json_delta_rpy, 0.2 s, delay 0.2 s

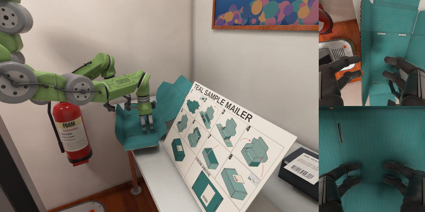R 522 68 2, 1 0 -100, 15 99 0, 49, tips 18 -33 132, 18 32 132, -18 34 132, -18 -33 132. L 418 182 83, 14 -2 -99, 98 -14 14, 49, tips 19 33 132, 18 -32 132, -18 -31 132, -18 33 132. Base. Camera 338 -719 490, 28 86 -42, 94 -34 -7

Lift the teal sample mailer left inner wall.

{"right": {"position": {"x": 0.5, "y": 1.5, "z": 4.7}, "rotation": {"roll": 0.0, "pitch": 0.0, "yaw": -0.1}, "grip": 0.44}, "left": {"position": {"x": 1.3, "y": 2.8, "z": 0.1}, "rotation": {"roll": 0.0, "pitch": 0.2, "yaw": 1.0}}}
